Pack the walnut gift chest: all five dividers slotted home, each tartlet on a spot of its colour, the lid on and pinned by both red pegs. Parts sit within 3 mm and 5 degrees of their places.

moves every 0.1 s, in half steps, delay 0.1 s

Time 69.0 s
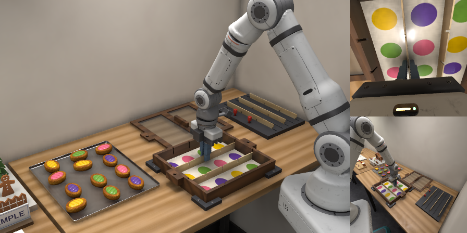C527 R530714585500600501561501421012e564575550

hold
hold
R500492500
R500480500
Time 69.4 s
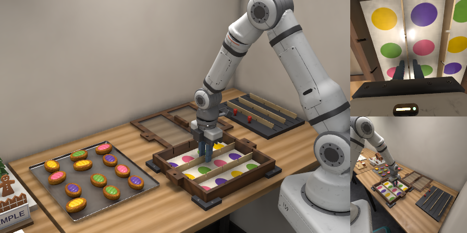C527 R530713585500600500561500421021e564575551

R500466500
R500456500
R507454513500494500500
R519458531500484500500
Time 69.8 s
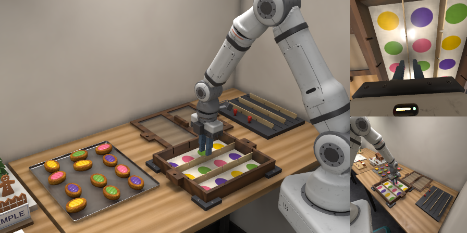C527 R530706585500600501561501421021e567571547

R530468551500476500500
R538480561500468500500
R540488566500464500500
R541492568500464500500
